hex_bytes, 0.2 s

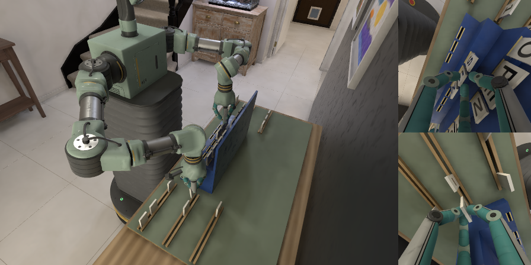R 13 700 480, 5 100 -3, -3 3 100, 2, tips 0 -8 145, 11 6 147, -6 2 145. L 143 638 812, 9 100 -1, 86 -7 51, 19, tips 0 18 147, 16 -9 146, -15 -9 147. Base. Camera 804, 3 67 74, 100 -4 0

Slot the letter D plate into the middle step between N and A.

879928682800800800FFF8008008008008008008008008009A792884D82380B801DCA800800800800800800800800800800800800
